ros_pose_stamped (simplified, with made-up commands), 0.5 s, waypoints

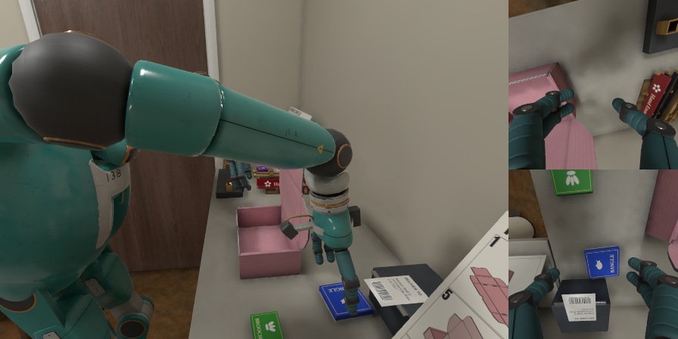R 601 -285 86, 16 1 -99, -2 100 1, 99, tips 0 -58 146, 12 58 147, -12 57 147. L 467 105 125, 29 5 -95, 25 96 13, 55, tips 0 37 146, 12 -35 147, -12 -36 146. Base. Camera 430 -646 425, 8 94 -33, 100 -9 -2
right_pose: {position: {x: 0.6013, y: -0.2847, z: 0.0864}, orientation: {x: -0.008, y: 0.997, z: 0.003, w: 0.079}}
right_gripper: {position: 0.0990}
right_thumb: {thumb_x: 0.0000, thumb_y: -0.0585, thumb_z: 0.1459}
right_index: {index_x: 0.0115, index_y: 0.0579, index_z: 0.1466}
right_middle: {middle_x: -0.0115, middle_y: 0.0573, middle_z: 0.1470}
left_pose: {position: {x: 0.4668, y: 0.1049, z: 0.1250}, orientation: {x: 0.136, y: 0.979, z: 0.048, w: 0.142}}
left_gripper: {position: 0.0550}
left_thumb: {thumb_x: 0.0000, thumb_y: 0.0366, thumb_z: 0.1455}
left_index: {index_x: 0.0115, index_y: -0.0353, index_z: 0.1467}
left_middle: {middle_x: -0.0115, middle_y: -0.0356, middle_z: 0.1461}
base: {forward: 0.0000, left: 0.0000, turn_left: 0.000}

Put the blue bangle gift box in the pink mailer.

right_pose: {position: {x: 0.6204, y: -0.2660, z: 0.0688}, orientation: {x: -0.008, y: 0.996, z: 0.002, w: 0.084}}
right_gripper: {position: 0.0995}
right_thumb: {thumb_x: 0.0000, thumb_y: -0.0587, thumb_z: 0.1459}
right_index: {index_x: 0.0115, index_y: 0.0583, index_z: 0.1471}
right_middle: {middle_x: -0.0115, middle_y: 0.0577, middle_z: 0.1469}
left_pose: {position: {x: 0.4512, y: 0.1331, z: 0.1326}, orientation: {x: 0.010, y: 0.996, z: -0.032, w: 0.088}}
left_gripper: {position: 0.0548}
left_thumb: {thumb_x: 0.0000, thumb_y: 0.0366, thumb_z: 0.1456}
left_index: {index_x: 0.0115, index_y: -0.0351, index_z: 0.1461}
left_middle: {middle_x: -0.0115, middle_y: -0.0360, middle_z: 0.1461}
base: {forward: 0.0000, left: -0.0001, turn_left: 0.000}
